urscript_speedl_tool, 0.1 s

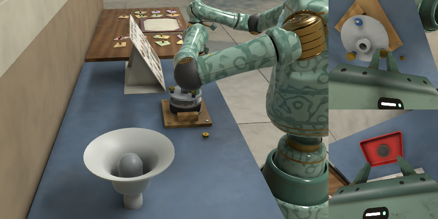R 140 562 1614, 0 100 0, -1 0 -100, 75. L 104 562 1191, 0 100 0, 70 0 -72, 19. Base. Camera 688, -1 47 88, 100 1 0

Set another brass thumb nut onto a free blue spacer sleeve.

speedl(in_tool([0.000, 0.000, 0.000, 0.00, 0.00, 0.00]), a=5) # right
rq_move(81) # right
speedl(in_tool([0.000, 0.000, 0.000, 0.00, 0.00, 0.00]), a=5) # left
rq_move(166) # left
set_base([0.000, 0.000, 0.00])
